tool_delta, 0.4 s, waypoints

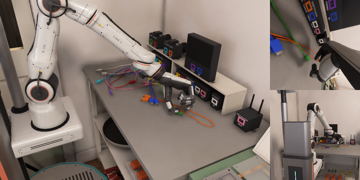R 210 612 847, 21 82 -53, 93 -1 36, 8, tips 24 46 155, 25 88 157, 9 62 106, -14 57 94, -30 56 85. Base. Camera 1504, 0 51 86, 100 1 0

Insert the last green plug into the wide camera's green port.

R545501499499500498499t500500501i500499500m500500500r500500500l500500499 B500500500
